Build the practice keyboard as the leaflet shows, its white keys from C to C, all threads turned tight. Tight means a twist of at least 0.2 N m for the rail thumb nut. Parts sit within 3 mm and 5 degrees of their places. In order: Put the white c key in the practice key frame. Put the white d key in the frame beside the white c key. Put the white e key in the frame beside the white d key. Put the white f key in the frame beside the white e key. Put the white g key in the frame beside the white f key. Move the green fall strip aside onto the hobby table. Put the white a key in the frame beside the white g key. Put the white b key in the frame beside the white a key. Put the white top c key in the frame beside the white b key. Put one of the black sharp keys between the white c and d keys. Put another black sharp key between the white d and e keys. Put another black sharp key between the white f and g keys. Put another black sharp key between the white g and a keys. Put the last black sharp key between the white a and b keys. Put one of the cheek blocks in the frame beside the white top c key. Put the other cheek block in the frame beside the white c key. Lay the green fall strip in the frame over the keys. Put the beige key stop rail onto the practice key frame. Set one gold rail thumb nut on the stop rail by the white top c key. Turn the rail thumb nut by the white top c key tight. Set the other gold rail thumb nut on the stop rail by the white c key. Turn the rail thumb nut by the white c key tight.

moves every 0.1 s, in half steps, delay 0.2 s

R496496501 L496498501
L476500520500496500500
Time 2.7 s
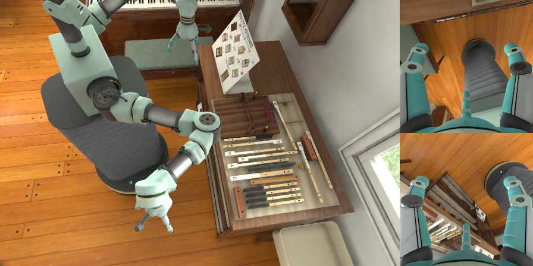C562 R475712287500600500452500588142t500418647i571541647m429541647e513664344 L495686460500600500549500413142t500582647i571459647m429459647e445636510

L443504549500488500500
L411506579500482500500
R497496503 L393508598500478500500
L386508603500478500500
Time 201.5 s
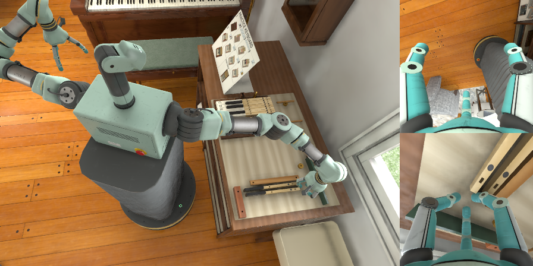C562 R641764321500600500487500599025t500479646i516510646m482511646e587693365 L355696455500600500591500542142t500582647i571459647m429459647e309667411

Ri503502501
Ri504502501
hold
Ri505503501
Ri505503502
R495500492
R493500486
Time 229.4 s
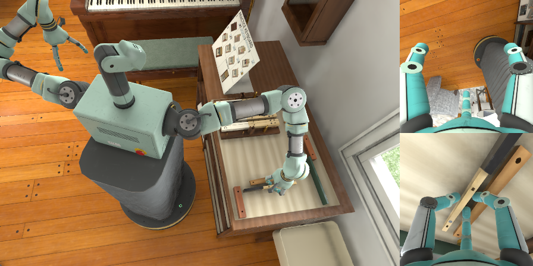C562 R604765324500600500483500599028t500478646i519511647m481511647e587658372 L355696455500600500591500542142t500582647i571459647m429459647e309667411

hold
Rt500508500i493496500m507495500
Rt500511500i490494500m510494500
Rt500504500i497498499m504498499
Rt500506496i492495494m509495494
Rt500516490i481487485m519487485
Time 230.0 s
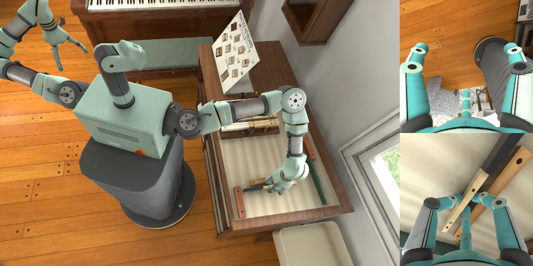C562 R604765324500600500483500599017t500484647i513509647m486509648e587658372 L355696455500600500591500542142t500582647i571459647m429459647e309667411

Rt500524484i472483477m528483476
R499494497t500524484i479484482m521484482
R499486497t500525484i478484481m522484481e498488499
R498464499t500524486
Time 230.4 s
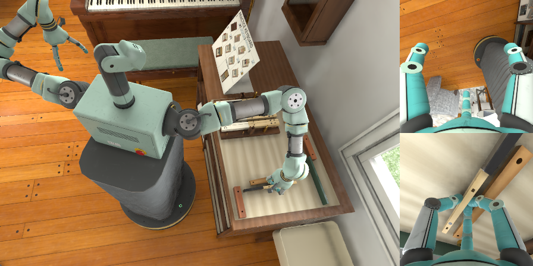C562 R604765324500600500483500599007t500485645i506507642m494507642e587658372 L355696455500600500591500542142t500582647i571459647m429459647e309667411

R498434499
R498406499
R498388499
R498380499
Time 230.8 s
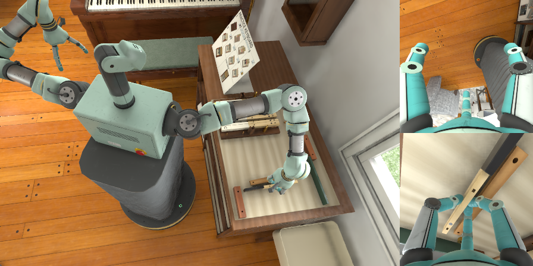C562 R604761324500600500483500599006t500485645i505507642m495507642e587655373 L355696455500600500591500542142t500582647i571459647m429459647e309667411

R498378499
R499396497
R499432497
hold
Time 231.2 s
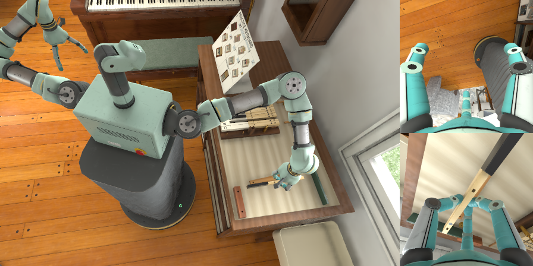C562 R604741324500600500483500599006t500485645i505507642m495507642e582643379 L355696455500600500591500542142t500582647i571459647m429459647e309667411

hold
hold
hold
R492496545
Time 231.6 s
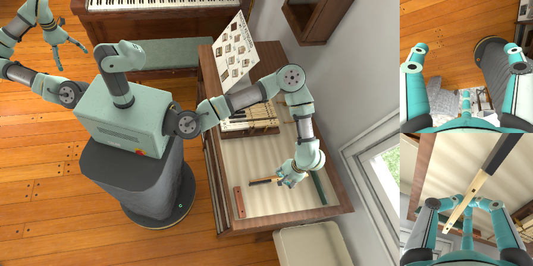C562 R604735324500600500484500599006t500485645i505507642m495507642e581641379 L355696455500600500591500542142t500582647i571459647m429459647e309667411

R486496591500502500500
R479496630497502501500e441492612
R477496645
R476498649
